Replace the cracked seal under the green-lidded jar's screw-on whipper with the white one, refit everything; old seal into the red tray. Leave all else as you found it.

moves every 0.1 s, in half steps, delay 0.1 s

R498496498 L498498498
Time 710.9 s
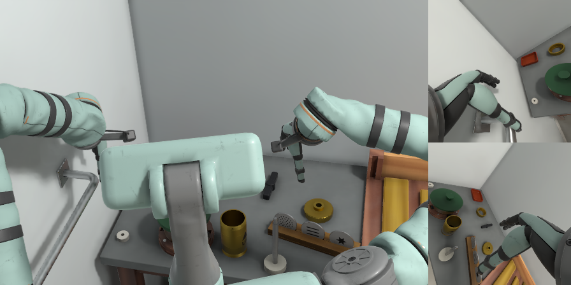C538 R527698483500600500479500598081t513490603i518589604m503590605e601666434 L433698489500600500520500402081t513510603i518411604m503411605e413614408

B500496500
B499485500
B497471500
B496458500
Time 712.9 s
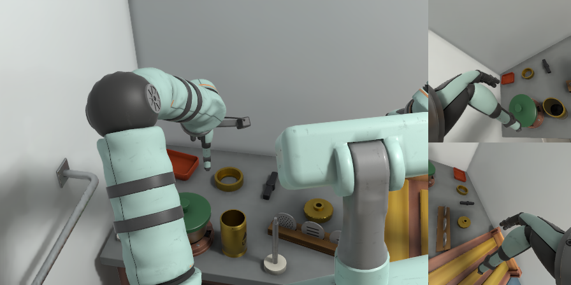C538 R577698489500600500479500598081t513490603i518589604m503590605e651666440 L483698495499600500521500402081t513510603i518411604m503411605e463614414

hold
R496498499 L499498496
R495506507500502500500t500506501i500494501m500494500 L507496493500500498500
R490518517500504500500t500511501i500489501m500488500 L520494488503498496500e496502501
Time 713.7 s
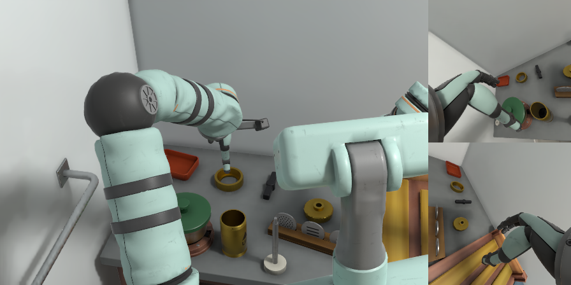C538 R573710500500600499486500599053t513506605i518572606m503572605e645674447 L497697490507600503523501403081t513510603i518411604m503411605e463614414

R493546541502510500500t500511500i500494500m500496500 L597490468506498487500e506512519
R495528524t500501500i500499500m500499500 L593494470506496483500e505518525
R497510510502502498500t500503499i500496499m500498499 L589500469509494477500e509518523
Rt500499500i500499500m500498500 L580504472512494471500
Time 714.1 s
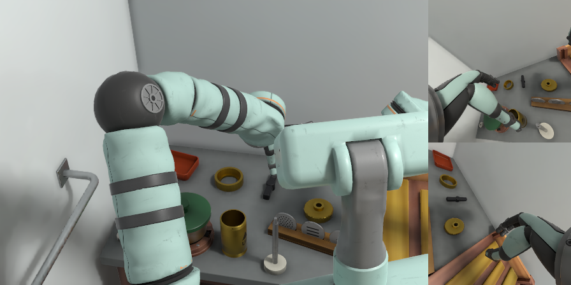C538 R573718507500600500491500600041t513513605i518566605m503567605e642678451 L519697485518598509526504404081t513510603i518411604m503411605e466617418

L561510478512494469500
R498496498i500501500 L545514482512494469500
L532518484512494469500
L522522487512492469500e475540537
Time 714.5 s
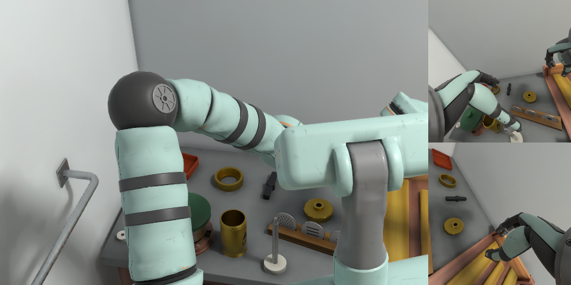C538 R573718507500600500491500600040t513513605i518565605m504566605e642679451 L531700481539590519531506405081t513510603i518411604m503411605e468619420

L515524490512494469500e440576557
L513526492512494469500e399648582
Re498502502 L505526493512494467500e381716581
L494524499515492466500e399740551
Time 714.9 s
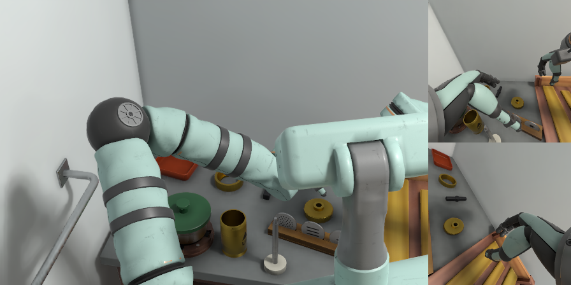C538 R572718507500600500491500600040t513513605i518565605m504566605e642679451 L535705479557577528537507407081t513510603i518411604m503410605e450648435

L490526501515490466500e433722518
L493530495515490466500e461694493
L497532494515492466500e477668475
L499532496515492466500e487648464
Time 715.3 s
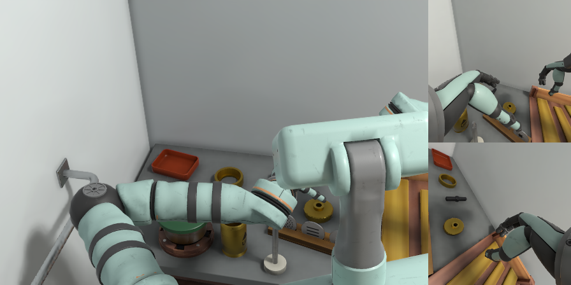C538 R572718507500600500491500600040t513513605i518565605m504566605e642678451 L534711480572557540545506411081t513510603i518411604m503410605e440690436

L497532496515492466500e494632455
L497534496514492468500e501624448
L499532496514492468500e508616441
L499532496514492468500e514608435
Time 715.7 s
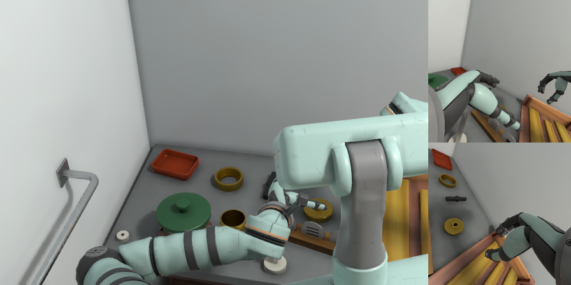C538 R572718507500600500491500600040t513513605i518565605m504566605e642678451 L534717480580533549552503414081t513510603i518411604m503410605e440717425

L501528494512494473500e516588440
L501520494509496481500e516562454
L501510496506498489500e510534473
L500504498
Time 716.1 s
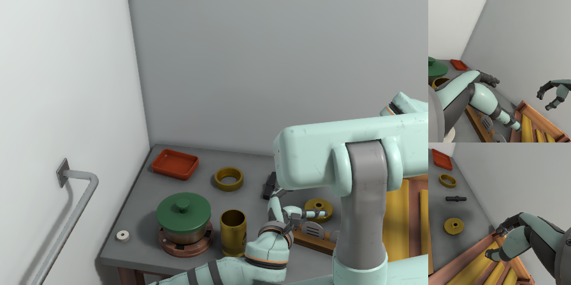C538 R572718507500600500491500600040t513513605i518565605m504566605e642679451 L534721480582518554555500416081t513510603i518411604m503410605e443731415

hold
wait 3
R499496496
R499494496 L499494496
R499492496
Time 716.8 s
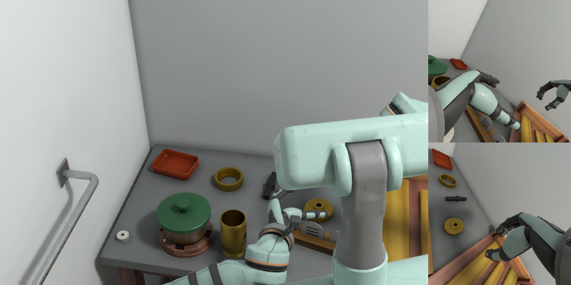C538 R572718507500600500491500600040t513513605i518565605m504566605e642679451 L534721480582517554555500416081t513510603i518411604m503410605e443731415

L499496496
hold
hold
B500500501
B500499506
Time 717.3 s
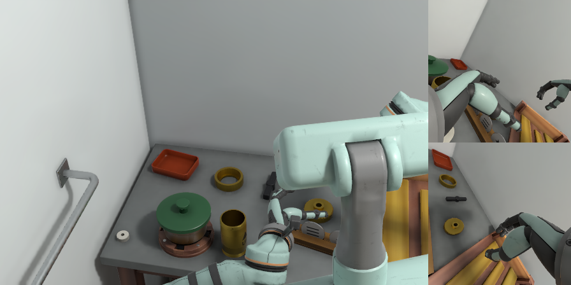C538 R572718507500600500491500600040t513513605i518565605m504566605e642678451 L534721480582517554555500416081t513510603i518411604m503410605e443731414

B501497516
B502495528
B502493538
B502492548
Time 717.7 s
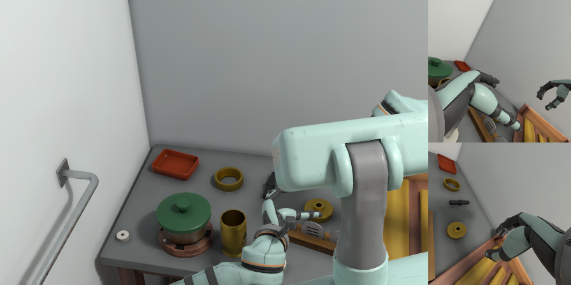C538 R565718510500600500485500599040t513513605i518565605m504566605e636678460 L528721480579517559560500420081t513510603i518411604m503410605e441731408

B503491556
B504490563
B504488569
B504487574
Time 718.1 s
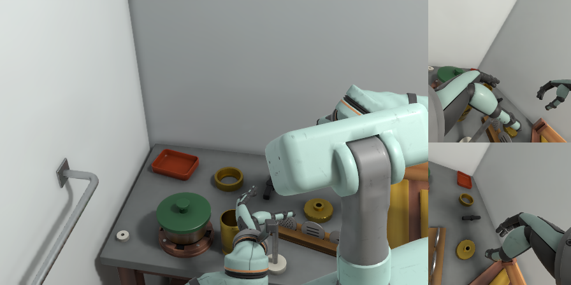C538 R546718514500600500470500595040t513513605i518565605m504566605e625678474 L514721479569517570571500430081t513510603i518411604m503410605e439731396

B505487577
B505487578
B505487578
B504488576
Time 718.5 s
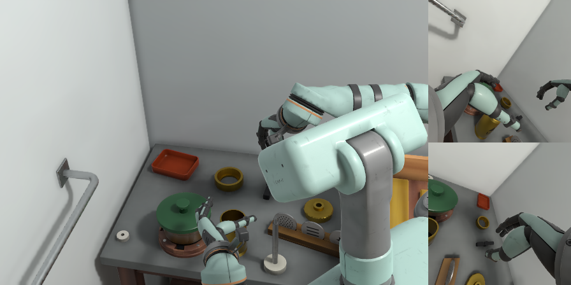C538 R512718515500600500446500584040t513513605i518565605m504566605e596678499 L490721473549517586587500451081t513510603i518411604m503410605e439731371

B504489571
B504489567
B504490560
B503491552
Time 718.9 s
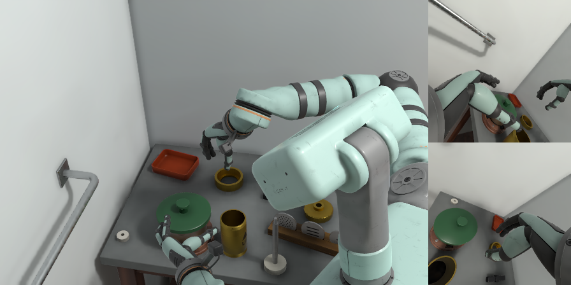C538 R484718508500600500429500571040t513513605i518565605m504566605e571678511 L472721463529517594596500470081t513510603i518411604m503410605e444731353

B502493543
B501494533
B501496522
B501498511
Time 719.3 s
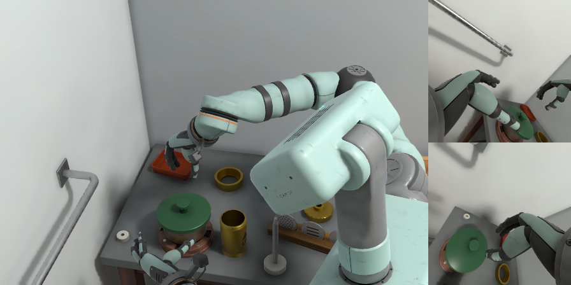C538 R470718503500600500421500562040t513513605i518565605m504566605e558678515 L463721456517517597598500482081t513510603i518411604m503410605e448731345

hold
hold
hold
hold
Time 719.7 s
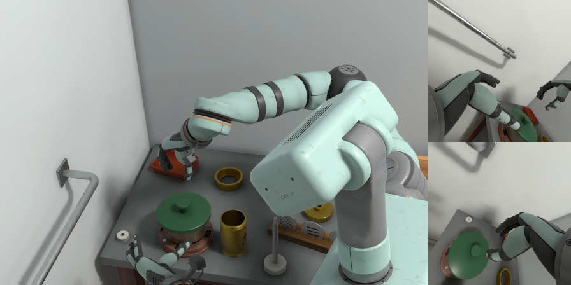C538 R468718502500600500421500561040t513513605i518565605m504566605e557678515 L462721455516517597599500483081t513510603i518411604m503410605e448731344

R502494498 L502494498
Re496508503 Le493512507
R501494496e493514505 Le489524511
Re491518507 L498496498e486532516
Re493518507 Le485534520
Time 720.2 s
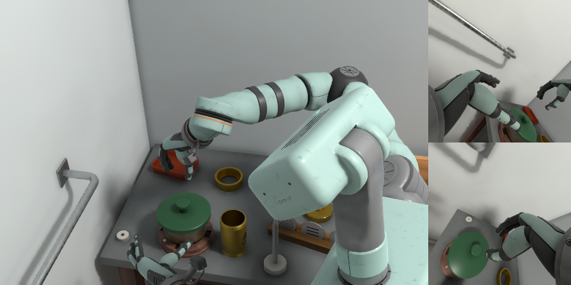C538 R469718502500600500421500561040t513513605i518565605m504566605e556680516 L463721455516517597599500483081t513510603i518411604m503410605e447735346

Re493522507 Le485538522
Re491524507 Le484540526
R502494498e491524507 Le486540526
Re489522507 L502496498e488538527
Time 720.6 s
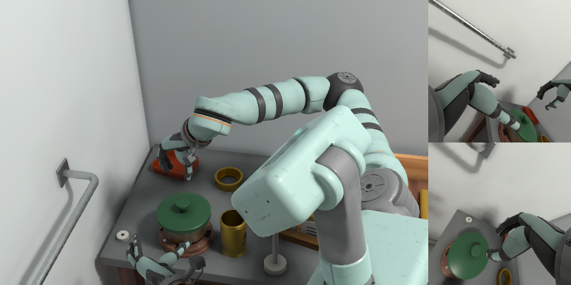C538 R468717502500600500421500561040t513513605i518565605m504566605e555685517 L462721455517518597599500483081t513510603i518411604m503410605e444744352

R502496498e491520505 Le491532523
R501498496e491516505 L501498496e492526517
R501498496e492512503 Le494516511
hold
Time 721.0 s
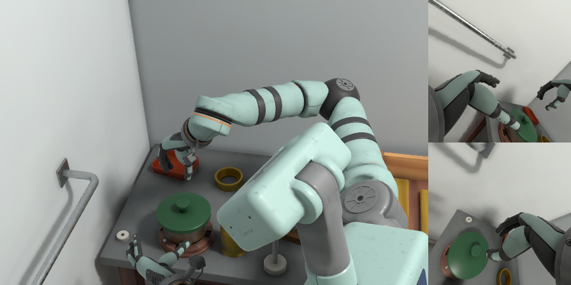C538 R468718502500600500421500561040t513513605i518565605m504566605e554689518 L462721455516518597599500483081t513510603i518411604m503410605e442751356

L502496498
hold
hold
R500498498
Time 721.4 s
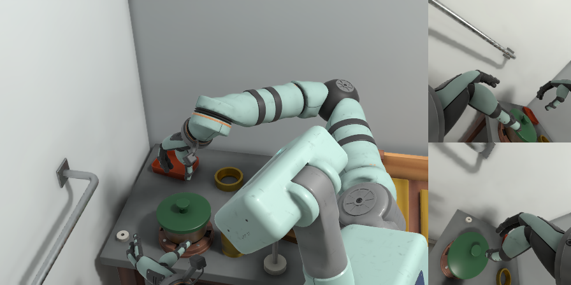C538 R468717502500600500421500561040t513513605i518565605m504566605e554688518 L463720455516517597599500483081t513510603i518411604m503410605e442750357

hold
Lt500503499i500496498m500498499
Lt500510495i500489494m500493496
Lt498515491i500484490m500487492
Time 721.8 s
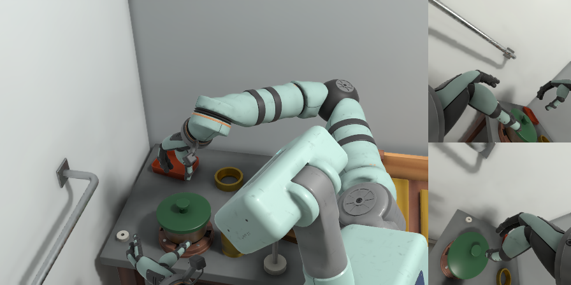C538 R468718502500600500421500561040t513513605i518565605m504566605e554688518 L462721455516517597599500483081t513512603i518410604m503409605e442750356

Lt500517488i500483488m500486491
R500498498 Lt500512490i500487490m500486490
Li500492493m500491493
Li500496495
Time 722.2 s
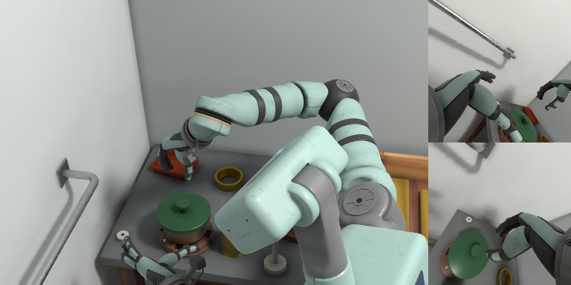C538 R468718502500600500421500561040t513513605i518565605m504566605e554689518 L462721455516517597599500483081t512530591i518393593m503393594e442750356

Lm500498498
L500500498t500498502i500506504m500503503
R502500498 L499506504500504500500t500496504i500505504m500505504
R502502498 L496514514500508500500m500505504e498502488
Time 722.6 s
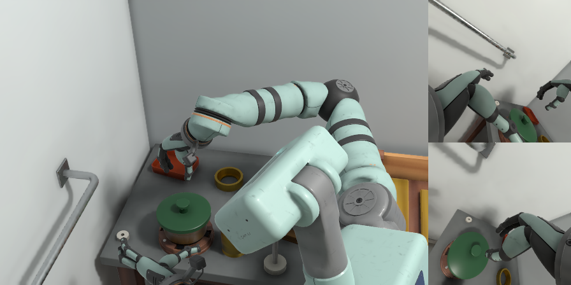C538 R468718502500600500421500561040t513513605i518565605m504566605e554689518 L462721455517517597599500483081t512530590i518393592m503391593e442750356

R500508498 L488532527500516500500t500497503i500502502e503508478
R500512498 L481552540500524500500t500497502e503510474
R502516498 L475568551500530500500t500498501i500502501m500502501e507512479
R502520500 L472576557500532500500t500489505i500509504m500506502e505508493
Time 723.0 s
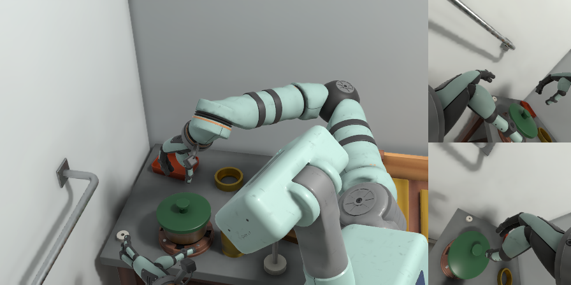C538 R469720502500600500421500561040t513513605i518565605m504566605e554689519 L460728462528518594596500472081t512526594i518396595m503395596e443752353

R502520500 L474576561500534500500t500499500i500502501m500501500e493490509
R504522499 L480574564500532500500t500492504i500506503m500503501e482474528
R504524499 L497564570500526500500t500504498i500495498m500497499e491476551
R502524500 L518552577500518500500i500496498e511486572
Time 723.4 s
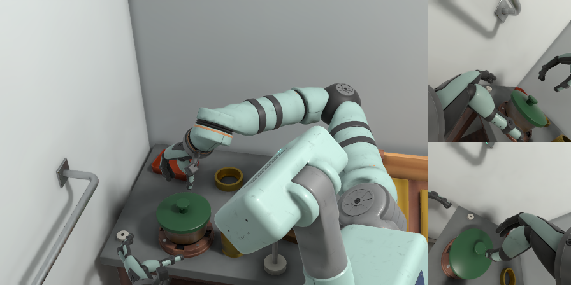C538 R469726503500600500421500561040t513513605i518565605m504566605e556692519 L456747477552517584585500447081t512520597i518402598m503399597e442750358

R502520500 L538534580500510500500
R504518501 L549520573m500499500
R504518499 L545510556
R500514498 L533506541t501498502i500502502m500502502
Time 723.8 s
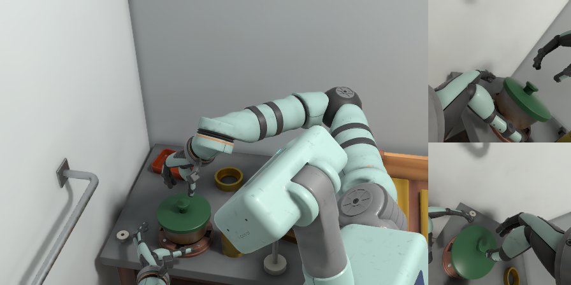C538 R469731503500600500421500561040t513513605i518565605m504566605e556694519 L464755494558517580581500441081t512524595i518397595m503396596e450751373

R500508498 L523504527t501496503i500504503m500505503
R500504498 L516500518t500496503i500505504m500505504
L509498509t500497502i500506504m500505504
Lt500498501i500502501m500505503
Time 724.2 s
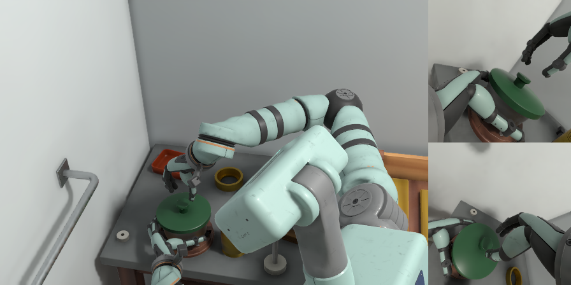C538 R469734503500600500421500561040t513513605i518565605m504566605e556695519 L468756500557517580581500442081t513521598i518400598m503400600e454751378

Lt500498501i500501500m500506503
Lt500497501m500506503
Lt500497501m500501500
Lt500497501
Lt500498501
